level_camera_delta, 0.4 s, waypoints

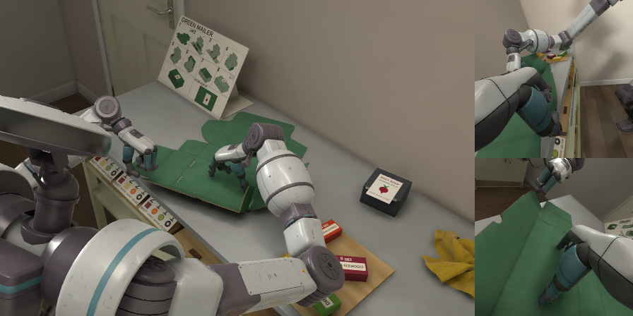R -10 1042 1155, -1 100 0, -83 -1 57, 84, tips 20 -14 152, 20 127 153, 9 54 91. L -276 1012 1130, 12 92 -38, -91 26 33, 2, tips 24 -29 133, 30 -52 80, 7 -50 80. Base. Camera 1059, 1 63 77, 100 -2 0

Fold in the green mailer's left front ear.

R502526500499502500496t501504501i501499501m500500500 L501509493498500500499t500501501i500500500m500500500 B500500500
